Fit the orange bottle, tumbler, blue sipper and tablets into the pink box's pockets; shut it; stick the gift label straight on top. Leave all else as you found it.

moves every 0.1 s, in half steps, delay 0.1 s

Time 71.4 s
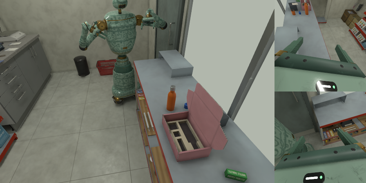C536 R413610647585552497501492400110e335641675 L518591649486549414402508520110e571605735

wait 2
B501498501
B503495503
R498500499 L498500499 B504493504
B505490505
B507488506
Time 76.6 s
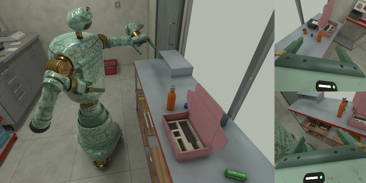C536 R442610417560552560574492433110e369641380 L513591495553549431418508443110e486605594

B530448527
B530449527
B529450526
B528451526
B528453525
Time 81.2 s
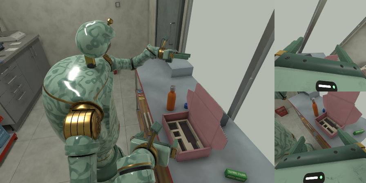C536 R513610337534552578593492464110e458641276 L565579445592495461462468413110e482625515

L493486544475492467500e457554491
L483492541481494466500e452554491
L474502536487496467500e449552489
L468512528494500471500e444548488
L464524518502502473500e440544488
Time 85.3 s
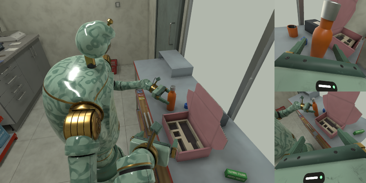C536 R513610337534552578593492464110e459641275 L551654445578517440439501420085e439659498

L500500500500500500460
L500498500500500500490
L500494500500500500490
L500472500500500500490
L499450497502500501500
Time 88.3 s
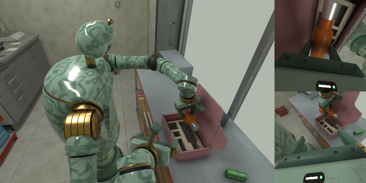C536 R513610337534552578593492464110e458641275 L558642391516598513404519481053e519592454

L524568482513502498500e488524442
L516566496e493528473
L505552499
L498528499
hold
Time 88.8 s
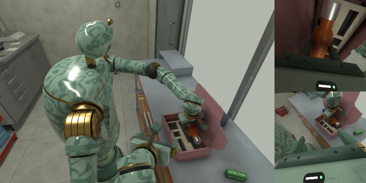C536 R513610337534552578593492464110e459641275 L563658388517596521403520484053e517597439

hold
hold
hold
L505510503
L509522505501502498500
L510524503
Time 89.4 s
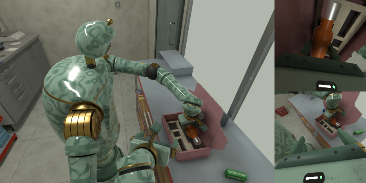C536 R513610337534552578593492464110e459641275 L564660388517596520403521484053e517599439

L506522501
L502518501
L499516502
L499516502
L500516500
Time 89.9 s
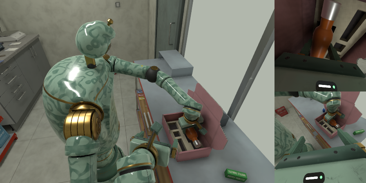C536 R513610337534552578593492464110e459641275 L565666388518596521403521485053e516602438

L500510500
hold
hold
L499500502500500500510
L499500502500500500509
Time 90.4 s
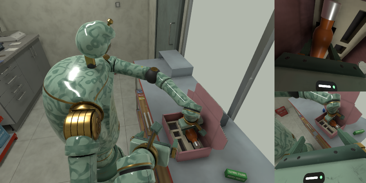C536 R513610337534552578593492464110e459641275 L565667388518596520403521485054e516604437

L497502501
hold
L497490501
L496468500
L483444502
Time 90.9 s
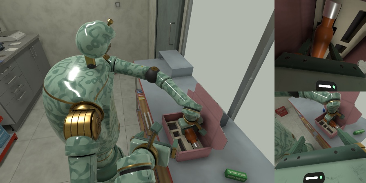C536 R513610337534552578593492464110e459641275 L565666388518596520403521485062e516603437

L461430503498498499500
L456436523488494500503
L467454560477490500500e513496621
L481472588469484501500
L488482597467482501500
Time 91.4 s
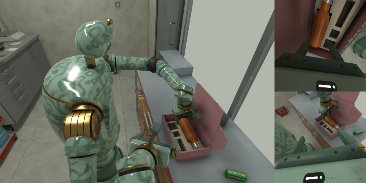C536 R513610337534552578593492464110e458641276 L556651397518598510405520478065e519596455

L488484597466484503500
L489484595466484503500
L489484595465482500500
L489484598465482500500
L502482596468486502500
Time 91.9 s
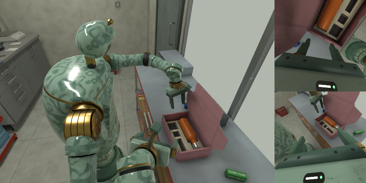C536 R513610337534552578593492464110e458641276 L553646423519596480410509458065e510604493

L527480592474488501500e442520568
L553478580483490502500
L577476563493496500500
L588486551
L587504549500500500500
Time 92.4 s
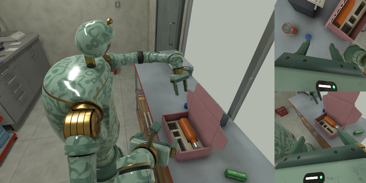C536 R513610337535552578593492464110e458641276 L566640444520591465413500451065e499607508

L564536542
L528574528
L500586516
L492572509
L493544505
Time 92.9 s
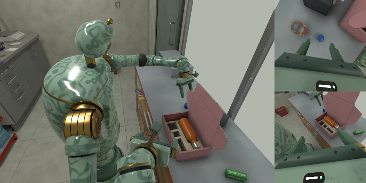C536 R513610337534552578593492464110e458641276 L576655453520591465413500451065e501610504

hold
L498502499
hold
hold
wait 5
L504514489
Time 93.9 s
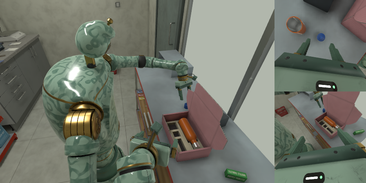C536 R513610337534552578593492464110e458641276 L576659453520591465413500450065e500613504

L508530479
L507538476
L507536481501500498500
L506532485
L506526490
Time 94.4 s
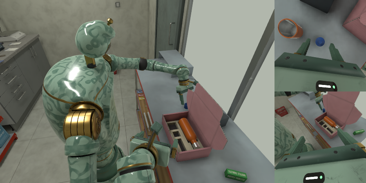C536 R513610337534552578593492464110e458641276 L578666448520591465413500450065e502617500

L501516494
L499504497
hold
L500498500500500500460
L500498500500500500460
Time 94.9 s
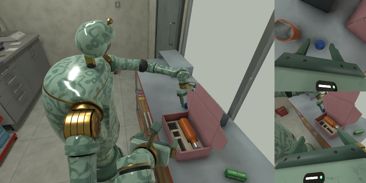C536 R513610337534552578593492464110e458641276 L579670447521591465413501450065e502619498

L500498500500500500460
L499498502500498500465
L497496501
L498474499
L497446501500502500500
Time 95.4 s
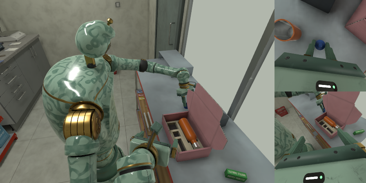C536 R513610337534552578593492464110e458641276 L579669447521592465414500450032e502618498

L481428512500508500500
L460418521500514500500e481470540
L440422516499516502500e473472547
L427436502499520502500
L425456470499518502500
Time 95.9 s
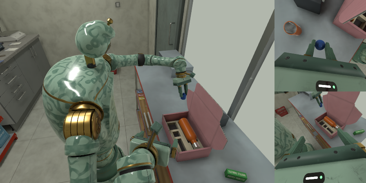C536 R513610337534552578593492464110e458641276 L569650450518591464409501459032e499611507

L427474439499514502500
L431486423499512502500
L434490418499512502500
L441492410499512502500
L453494406499514502500
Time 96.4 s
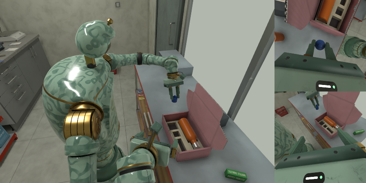C536 R513610337534552578593492464110e458641276 L550644432512591462404501471032e497609509

L470496401499516502500
L488498398500518500500
L498500397500518500500
L500502396498518499500
L505502396498518499500e536504410
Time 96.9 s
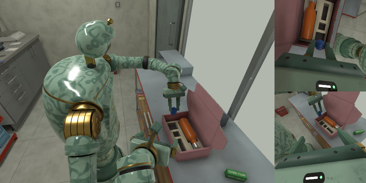C536 R513610337534552578593492464110e458641276 L545644404505592461401500486032e509610492

L505510404498518499500e529506410
L510536434498514499500e513518438
L515562467e499532467
L511564490498502499500e492536486
L504548500
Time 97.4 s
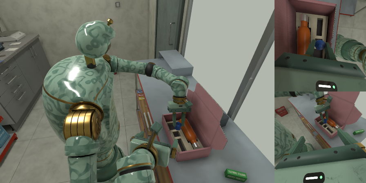C536 R513610337534552578593492464110e458641275 L548654386500592460400499498032e515613473

L501526503
hold
hold
hold
hold
L498510499494500499500
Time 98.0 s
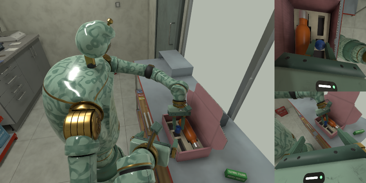C536 R513610337534552578593492464110e458641276 L548658386501591460400500498032e514617472

L495520497489500498500
L494522499491500499500
L498518499
L500518500498500499500
L500520500
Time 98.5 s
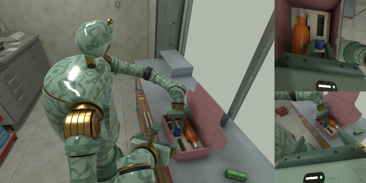C536 R513610337534552578593492464110e458641276 L547663386501589454400501498032e512622474

L499522502
L499528502
L499524497
hold
hold
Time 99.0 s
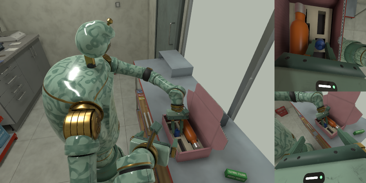C536 R513610337534552578593492464110e458641276 L547666387502589454400501498032e510624475

hold
L499508495507500500500
L499504495514500499500
L500500496522500499500
L499496497528500500500
L499494497528500500500
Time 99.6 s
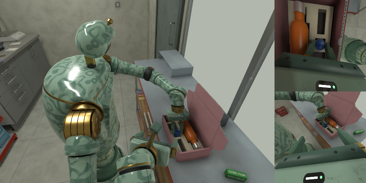C536 R513610337534552578593492464110e458641276 L548667386502593463400502498032e513620471

L499496497528500500500
L499498497522500499500
L499500497514500499500
L498504499
L500506500502500501500
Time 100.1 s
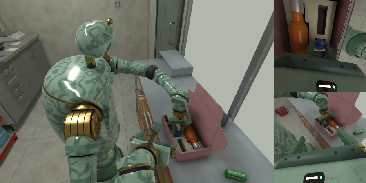C536 R513610337534552578593492464110e458641276 L547667385502599484400502499032e517612460

L500508500
L498508499
hold
L499500502
hold
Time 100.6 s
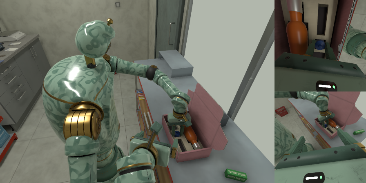C536 R513610337534552578593492464110e458641276 L547669385502599485400502499032e517612460

hold
L498500499500500500510
hold
hold
hold
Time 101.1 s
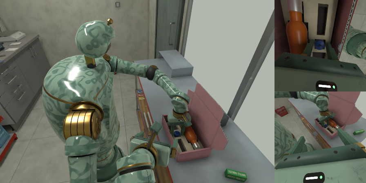C536 R513610337534552578593492464110e458641276 L547669385502599485400502499042e517612460

L499496502
L500478500
L500456500
L499434506
L499426518498500499538e505466524
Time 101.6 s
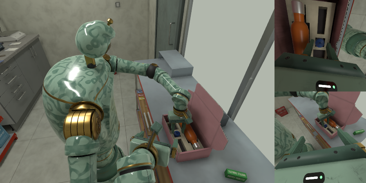C536 R513610337534552578593492464110e458641276 L547662385502599485400502498042e517609460

L499448550493500500500e497488561
L496478583489500503500e486508596
L493494600487500502500
L493498603486500501500
L492500602486500501500
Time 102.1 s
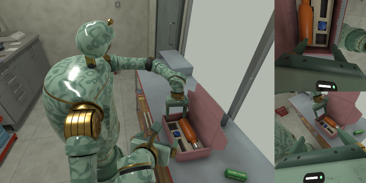C536 R513610337534552578593492464110e459641276 L546652404502597476400502498080e515607479

L492500602487500502500
L494500601487500502500
L497500600487498502500
L509500600487492502500
L527500592490484501500
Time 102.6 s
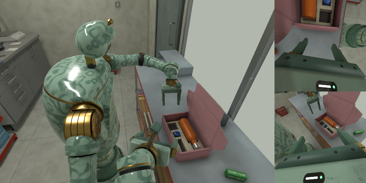C536 R513610337534552578593492464110e459641275 L545652431502593464400501497080e500610505

L548502572493474500500
L562502552497468501500
L570502543500464500500
L570500539501464498500
L570502539501464498500
